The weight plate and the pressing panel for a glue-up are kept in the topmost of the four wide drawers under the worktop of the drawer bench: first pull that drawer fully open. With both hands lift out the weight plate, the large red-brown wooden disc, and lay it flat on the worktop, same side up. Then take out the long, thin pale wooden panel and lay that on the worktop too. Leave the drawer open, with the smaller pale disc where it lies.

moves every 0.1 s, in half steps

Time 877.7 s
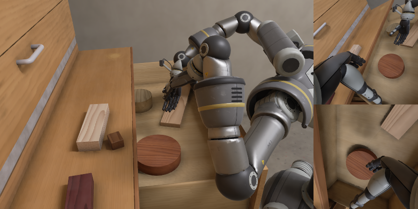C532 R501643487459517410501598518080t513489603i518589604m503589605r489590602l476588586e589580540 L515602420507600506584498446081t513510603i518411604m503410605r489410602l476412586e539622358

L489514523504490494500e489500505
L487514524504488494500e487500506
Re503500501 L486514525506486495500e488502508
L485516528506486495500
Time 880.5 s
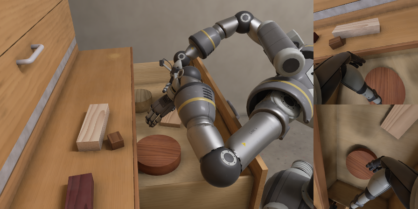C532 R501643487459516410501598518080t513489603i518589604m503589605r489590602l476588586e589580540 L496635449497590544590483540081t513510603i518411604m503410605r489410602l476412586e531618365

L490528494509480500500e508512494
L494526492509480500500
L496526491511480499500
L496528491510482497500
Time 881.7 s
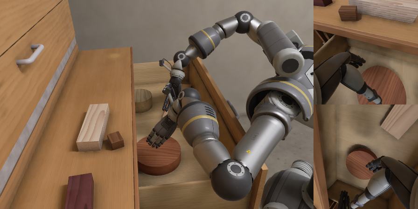C532 R501643487459516410501598518080t513489603i518589604m503589605r489590602l476588586e589580540 L493652445480579558567468567081t513510603i518411604m503410605r489410602l476412586e537624360

L501518497508490498500
L503518496507492496500
L503514496505492497500
L502512499504492500500
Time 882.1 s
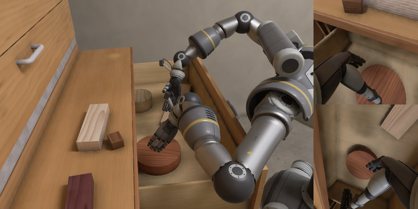C532 R501643487459516410501598518080t513489603i518589604m503589605r489590602l476588586e589580540 L493655445477576561562463569081t513510603i518411604m503410605r489410602l476412586e538625359

L502510499504494500500
L502508499504496498500
Re498500501 L502506499504496498500e504454496
L502506499
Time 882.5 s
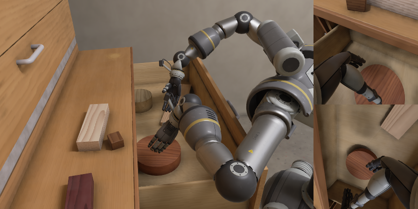C532 R501643487459517410501598518080t513489603i518589604m503589605r489590602l476588586e589581540 L493655444475574562560461570081t513510603i518411604m503410605r489410602l476412586e540623358

hold
hold
hold
L502498499
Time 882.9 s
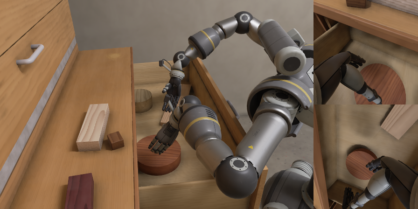C532 R501643487459516410501598517080t513489603i518589604m503589605r489590602l476588586e589581540 L493657444475574562559461570081t513510603i518411604m503410605r489410602l476412586e539620358

hold
hold
hold
hold
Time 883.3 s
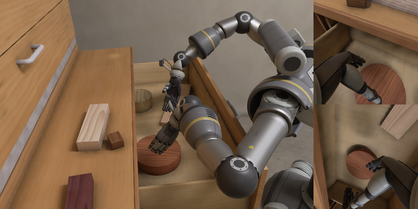C532 R501643487459516410501598518080t513489603i518589604m503589605r489590602l476588586e589581540 L494657444475574562559461570081t513510603i518411604m503410605r489410602l476412586e539620358

hold
hold
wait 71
Re501510511
Re502526526
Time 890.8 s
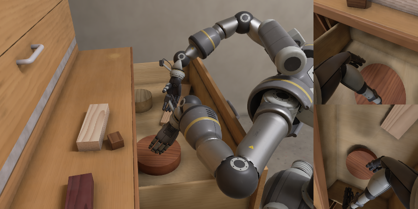C532 R501643487459517410501598518080t513489603i518589604m503589605r489590602l476588586e590581541 L494657444475574562559461570081t513510603i518411604m503410605r489410602l476412586e539620358

R500500500e503534532
Re505536533
Re503542532
R500500500e502546530
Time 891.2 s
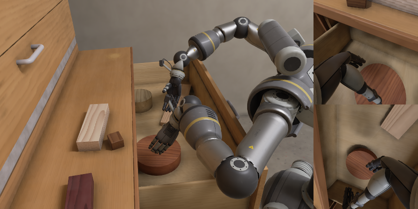C532 R501643487459517410501598518080t513489603i518589604m503589605r489590602l476588586e590590548 L494657444475574562559461570081t513510603i518411604m503410605r489410602l476412586e539620358

Re503548528
Re501550524
Re500554522
Re500558518
